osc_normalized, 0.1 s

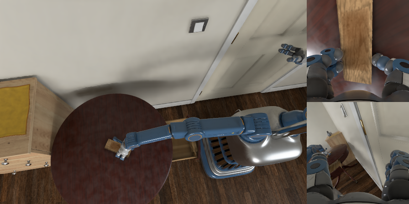R 393 -113 1055, 39 92 -7, 82 -38 -43, 115, tips 0 -72 116, 15 70 117, -15 70 117. L 54 896 762, -3 39 -92, 85 -47 -23, 51, tips 0 36 109, 14 -36 112, -15 -40 112. Camera -98 735 1890, 36 -6 -93, -16 -99 0

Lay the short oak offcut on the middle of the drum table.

[0.000, 0.000, 0.000, 0.000, 0.000, 0.000, -1.00, 0.000, 0.000, 0.000, 0.000, 0.000, 0.000, 0.000, 0.000, 0.000, 0.000, 0.000, 0.000, 0.000, 0.000, 0.000, 0.01, 0.000, 0.007, 0.004, 0.000, -0.011, 0.008, 0.000, -0.007, 0.003]
